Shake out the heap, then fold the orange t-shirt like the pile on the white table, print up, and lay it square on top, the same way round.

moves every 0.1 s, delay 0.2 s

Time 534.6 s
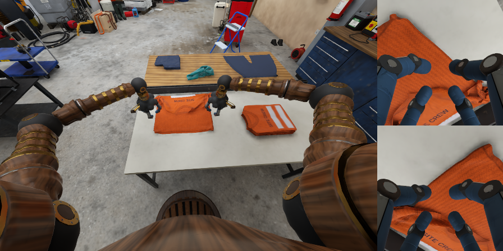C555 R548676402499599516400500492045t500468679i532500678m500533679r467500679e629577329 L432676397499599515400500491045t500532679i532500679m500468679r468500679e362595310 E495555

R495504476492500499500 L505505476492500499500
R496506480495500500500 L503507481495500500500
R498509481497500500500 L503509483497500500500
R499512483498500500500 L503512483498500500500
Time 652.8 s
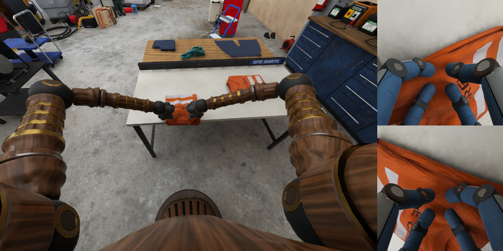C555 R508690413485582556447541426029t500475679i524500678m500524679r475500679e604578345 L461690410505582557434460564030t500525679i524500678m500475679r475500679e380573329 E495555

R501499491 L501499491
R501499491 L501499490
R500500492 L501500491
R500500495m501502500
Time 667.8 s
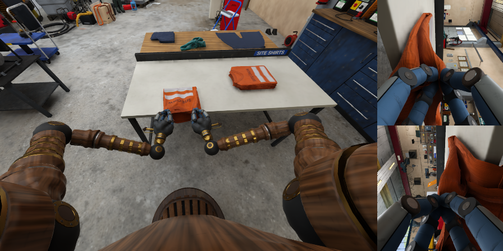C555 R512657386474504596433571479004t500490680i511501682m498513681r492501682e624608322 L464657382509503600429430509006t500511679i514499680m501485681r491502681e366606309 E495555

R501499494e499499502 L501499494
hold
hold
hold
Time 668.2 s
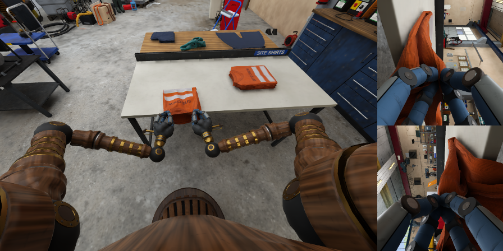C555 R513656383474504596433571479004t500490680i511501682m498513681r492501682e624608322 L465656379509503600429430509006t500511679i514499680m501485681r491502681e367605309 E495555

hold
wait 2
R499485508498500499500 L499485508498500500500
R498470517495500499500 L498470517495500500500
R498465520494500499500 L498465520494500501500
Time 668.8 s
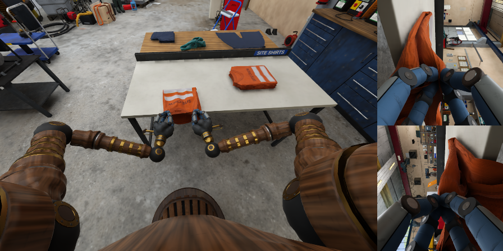C555 R513656383474504596433571479004t500490680i511501682m498513681r492501682e625606323 L465656380509504600429430509006t500511679i514499680m501485681r491502681e366604310 E495555

R498466520495500498500 L498466520494500501500
R497467521495500498500e502466512 L498467521494500500500e495466508
R498469522495500498500e500465512 L498468522495500500500
R498470522495500498500 L498470523495500501500
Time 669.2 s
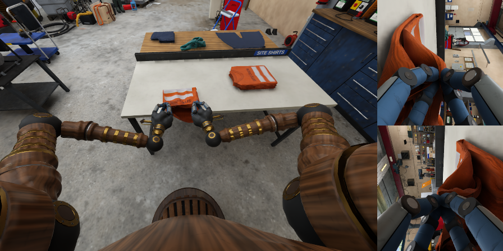C555 R512641393474512596434570473003t500490680i511501682m498513681r492501682e627592327 L464641389509513599430430515006t500511679i514499680m501485681r491502681e362589312 E495555

R498472523494500499500 L498472523494500501500
R498473524494500499500 L498473524494500500500
R498473525495500498500 L497473525495500500500
R497473526496500498500 L497473526495500500500
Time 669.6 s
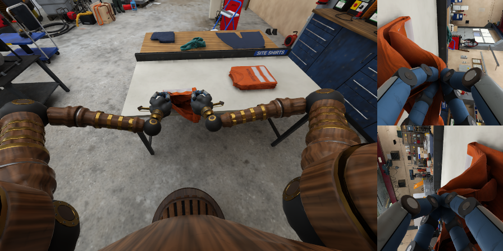C555 R511630403475521594436569467003t500490680i511501682m498513681r492501682e627579331 L463630400508521597431431521006t500511679i514499680m501485681r491502681e361576315 E495555

R497473527495500499500e494465508 L497473527495500500500e503467506
R497473528495500499500e493464508 L497473528495500501500e504465505
R497473529495500499500e491466507 L497473528495501501500e505466504
R498474529495500498500 L496474529495500500500e506469504
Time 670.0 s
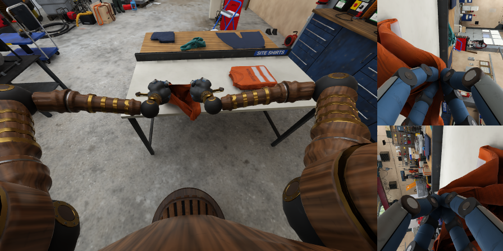C555 R510618415475529592437568462003t500490680i511501682m498513681r492501682e624564334 L462619412508529595431433526006t500511679i514499680m501485681r491502681e362562317 E495555

R498476529495500498500 L496475529495500500500
R497477529495500499500 L497477529495500500500
R497479529495500499500t500534475 L497479529495500501500
R497482528495500498500 L497482528495500501500
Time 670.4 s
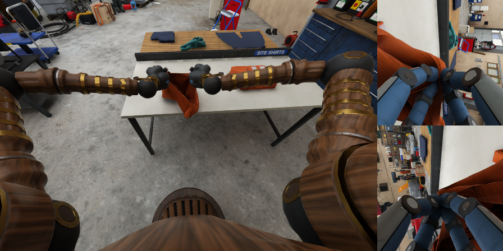C555 R509608429476537590438566457003t500490680i511501682m498513681r492501682e620550336 L461608425508536593431435532006t500511679i514499680m501485681r491502681e365548318 E495555

R498485528495500498500 L497484528495500500500
R498487527495500499500e483480506 L497488527495500500500e515481508
R498490526496500499500e481483507 L497490526495500501500
R498493525497500499500 L497492525496500501500
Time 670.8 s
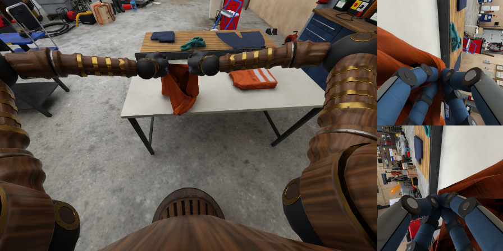C555 R507601442477544587440564452003t500490680i511501682m498513681r492501682e614540338 L460601438508544590432437537006t500511679i514499680m501485681r491502681e371539321 E495555

R498495524497500499500 L497495524
R498496524498500499500 L498496524498500500500
R497496524498500499500 L497496524498500500500
R498496524498500499500 L497496523498500500500
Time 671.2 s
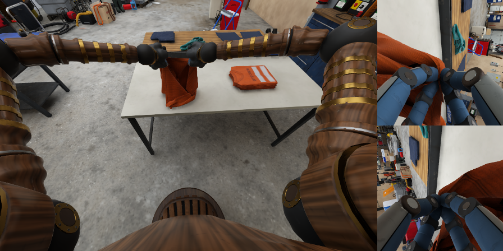C555 R506599453477549584441562448003t500490680i511501682m498513681r492501682e607536341 L458599450507549587432438540006t500511679i514499680m501485681r491502681e377536324 E495555

R498496523498500500500 L498496523498500500500
R498496522498500500500 L498496523498500500500e519499511
R498497522498500499500 L498496522498500500500e519499511
R498497522 L498496522498500500500e519502511
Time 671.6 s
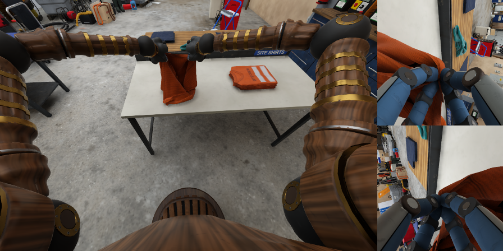C555 R506598463478552583441561446003t500490680i511501682m498513681r492501682e602535343 L458598460508551585432440542006t500511680i514499680m501485681r491502681e381535326 E495555

R498497522499500499500 L497497522498500500500e519504511
R498498522498500499500 L497498521498500501500
R499497521498500499500 L498498521498500501500
R498498520498500500500e475506509 L498498520498500500500
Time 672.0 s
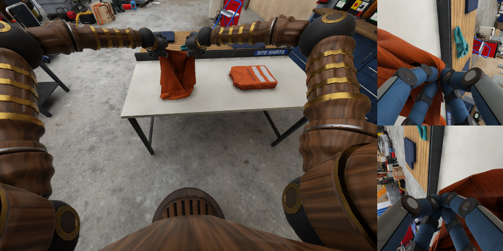C555 R504598474478554581442560444003t500490680i511501682m498513681r492501682e594534346 L457598470508555583432441545006t500511680i514499680m501485681r491502681e389534330 E495555

R498498519498501500500 L498498518
R499497511 L498498510
L500498502500500500500
hold
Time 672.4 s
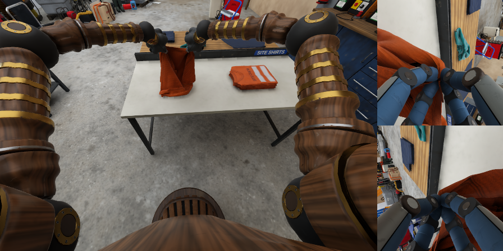C555 R504597484479558579442558442003t500490680i511501682m498513681r492501682e585535349 L456597480508557582433442546006t500511680i514499680m501485681r491502681e396537334 E495555

hold
hold
hold
R500501499 L499500499
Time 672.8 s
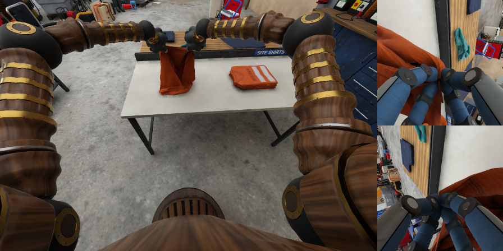C555 R504597484479557579442558443003t500490680i511501682m498513681r492501682e585535349 L456597481508557582433442547006t500511680i514499680m501485681r491502681e396537334 E495555

hold
hold
L500499498
hold
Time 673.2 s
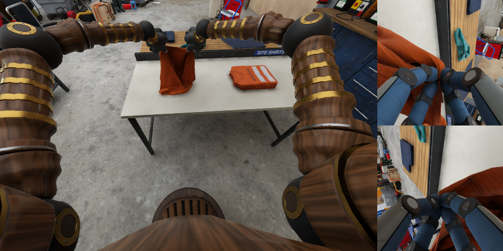C555 R504597484479557579442558443003t500490680i511501682m498513681r492501682e585536349 L456597481508557582433443547006t500511680i514499680m501485681r491502681e397537334 E495555

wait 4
Lt500470478i457501466m499544465r543498463
Lt500475484i464501474m499537474r536498472
Lt500481488i471501482m499529481r529498480
Lt500485492i478501487m499523487r522498486
L499499498t500487493i481501489m499519489r519498488
L498498498t500489494i484501491m499517491r516498490
L497498498t500490495i486501492m499515492r515498491
L496499498t500491495i487501493m499514493r513498492
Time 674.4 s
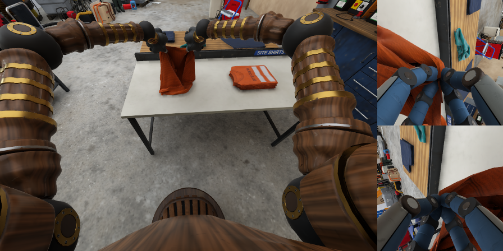C555 R504597484479557579442558443003t500490680i511501682m498513681r492501682e585536349 L455598481508557582433443547008t500512680i515499681m501485681r490502681e396537334 E495555

L495499498t500492496i488501494m500512494r512498493
L494499497
L492499497i489501495m500511494r511499494e501501501
L491498498t500493496
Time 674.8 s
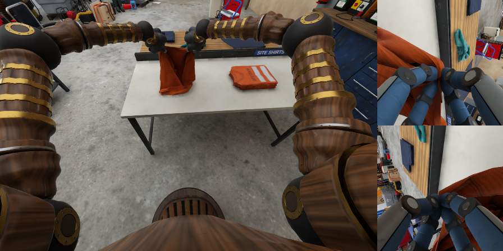C555 R504597484479557579442558443003t500490680i511501682m498513681r492501682e585536349 L453598481508557582433443547008t500512680i515499681m500484681r489501681e395537334 E495555

L491498497i490501495
L491499497m500511495
L494499498t500493497r510499495
L497499498
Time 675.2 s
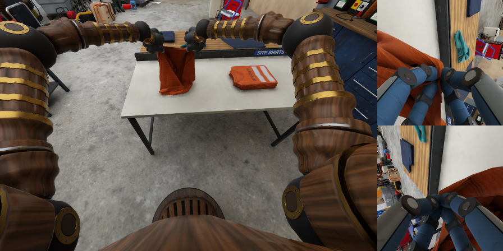C555 R504597484479557579442558443003t500490680i511501682m498513681r492501682e585536349 L450598480508557582433443547009t500512680i515499681m500484681r489501681e393536332 E495555

R501499498
L500498498
hold
hold
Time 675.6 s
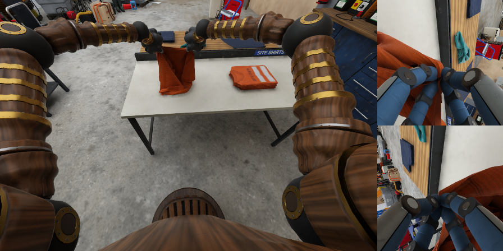C555 R504597484479557579442558443003t500490680i511501682m498513681r492501682e585536349 L449598480508557582433443547009t500512680i515498681m500483682r489501682e392536332 E495555

hold
hold
hold
hold
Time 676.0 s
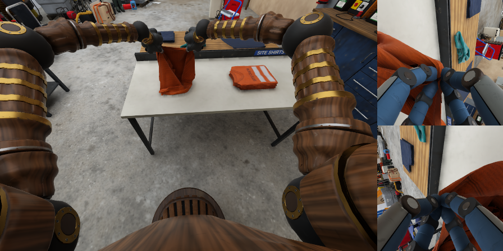C555 R504597484479557579442558443003t500490680i511501682m498513681r492501682e585536349 L449598480508557582433443547009t500512680i515498681m500483682r489501682e392536332 E495555

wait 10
L499499498
L497499498t500494497m500510495
L494499498i491502496r510499495
L493499497
L492499497
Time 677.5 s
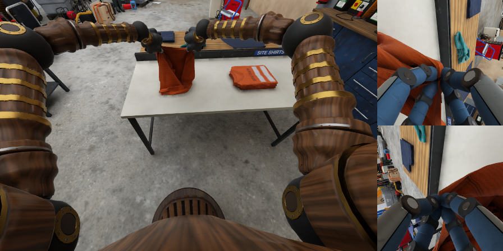C555 R504597484479557579442558443003t500490680i511501682m498513681r492501682e585536349 L447598480508557582433443547009t500512680i515498681m500483682r489501682e392536332 E495555

L492498498
L492498498r510500495
L492499498
L491499498t500495497m500510495
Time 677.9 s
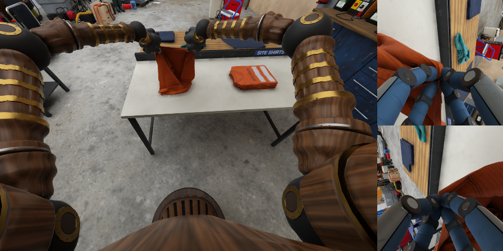C555 R503597484479557579442558443003t500490680i511501682m498513681r492501682e585536349 L445597480508557582433443547009t500512680i515498681m500483682r488500682e390536331 E495555

L491499497i492502496r510500495
L491499497
hold
hold
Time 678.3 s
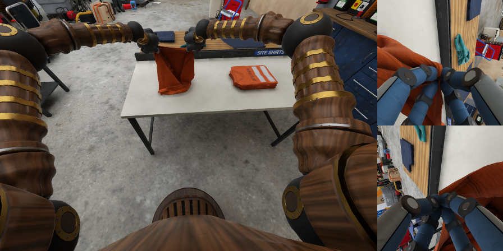C555 R503597484479557579442558443003t500490680i511501682m498513681r492501682e585536349 L442598479508557582433443547009t500512680i515498681m500483682r488500682e388536330 E495555

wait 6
Lr509500495
Lt500495498m500509496r509500496
hold
Li493502497r509500496
L497499498
L496499498
L494499498r509500496
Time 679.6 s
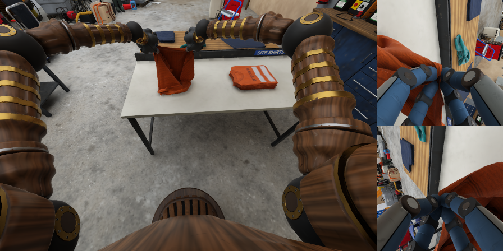C555 R503597484479557579442558443003t500490680i511501682m498513681r492501682e585536349 L442598479508557582433443547010t500512681i515498681m500483682r488500683e388536330 E495555

L493498498
L492498498
L490499498
L489499498
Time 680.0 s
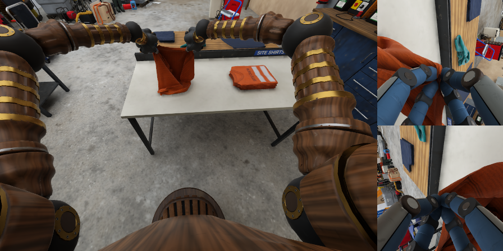C555 R503597484479557579442558443003t500490680i511501682m498513681r492501682e585536349 L440598479508557582433443547009t500512680i515498681m500483682r488500683e387536330 E495555

R503499499500500499500 L489499498e501501501
R503499499 L492499498m500509496e503501502
L495498498500499501500e504503503
hold
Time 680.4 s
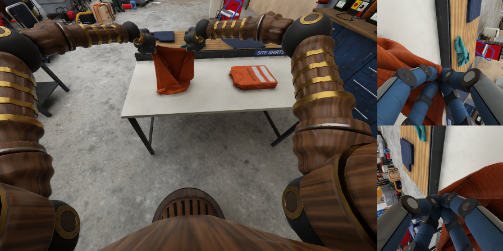C555 R503597484478557579442558442003t500491680i511501682m498513681r492502682e585536349 L438598479508557582433443547009t500511680i515498682m500483682r488499683e386536329 E495555

hold
hold
hold
hold
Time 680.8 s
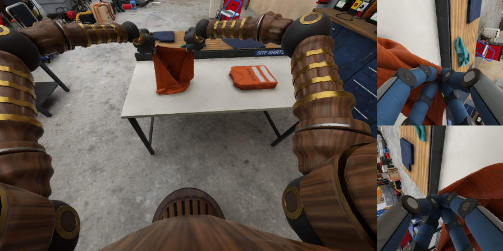C555 R503597484478557579442558442003t500491680i511501682m498513681r492502682e584536349 L437598479508557581433443547009t500511680i515497682m500483682r488499683e386535329 E495555

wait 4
Lt500498498i494503496m500508496r506501496
Lt500500499i496503497m500506497r502501497
Lt500502499i498503498m500504497r498501497
Lt500502499i498502498r498500497
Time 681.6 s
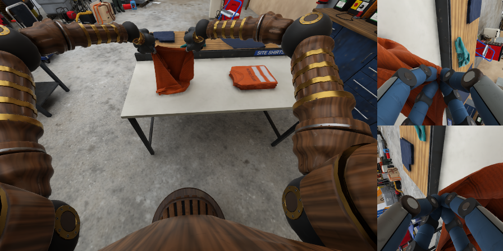C555 R503597484478557579442558442003t500491680i511501682m498513681r492502682e584536349 L437598479508557581433443547009t500511680i515498681m500483682r488500682e386535329 E495555

Lt500502499i498501498m500504497r499500497
Li498500498m501503497r499500498
hold
Lr500500499
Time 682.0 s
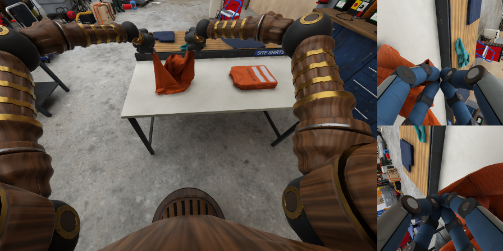C555 R504597484479558579442558442003t500491680i511501682m498513681r492502682e585536349 L436598479507557582433442546009t500514679i515500679m499485680r486500679e385535329 E495555

Lm501503498r500500501
hold
Li498499499
Lr501500500
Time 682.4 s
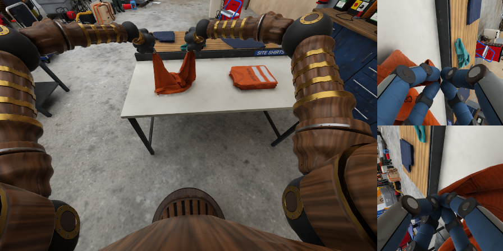C555 R504597484479558579442558442003t500491680i511501682m498513681r492502682e585536349 L436598479507557582433442546009t500514679i514501679m499485678r485500679e385535329 E495555

Lm502503499
hold
Li498498499
L501498497
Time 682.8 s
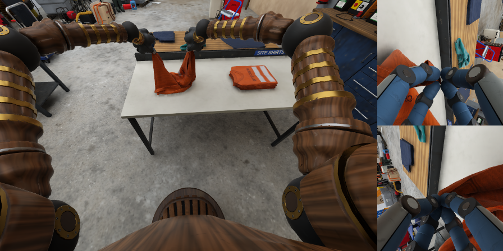C555 R504597484479558579442558442003t500491680i511501682m498513681r492501682e585536349 L436598479507557582433442546009t500514679i514501679m499486679r486500679e385535329 E495555

Lm502504499
L501498498
Li497498499
hold
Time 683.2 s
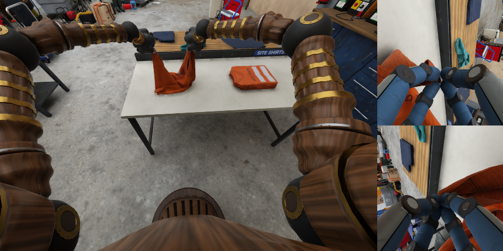C555 R504597484479558579442558442003t500491680i511501682m498513681r492501682e585536349 L436597479507557582433442546009t500514679i515501679m500486679r486500679e385535328 E495555

Li496497498
hold
hold
hold
